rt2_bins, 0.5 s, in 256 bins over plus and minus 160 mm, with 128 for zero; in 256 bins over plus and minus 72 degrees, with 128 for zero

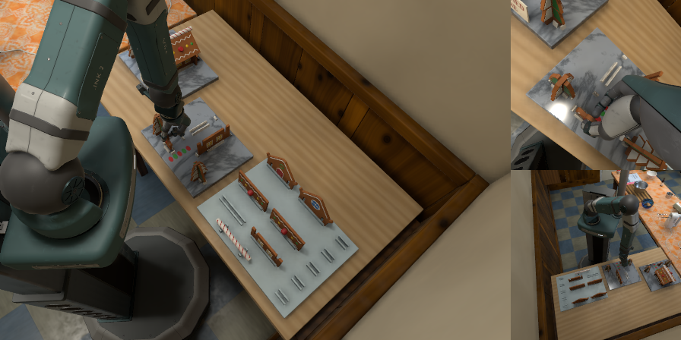R 177 325 82, -45 -28 -85, 67 53 -53, 0, tips 19 35 124, 19 50 107, 6 44 68. Base. Camera 340 -249 998, 10 45 -89, 100 -5 8

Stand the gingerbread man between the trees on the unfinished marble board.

0 128 128 123 128 128 130 255 128 128 128 128 128 128 128 128 128 128 128 128
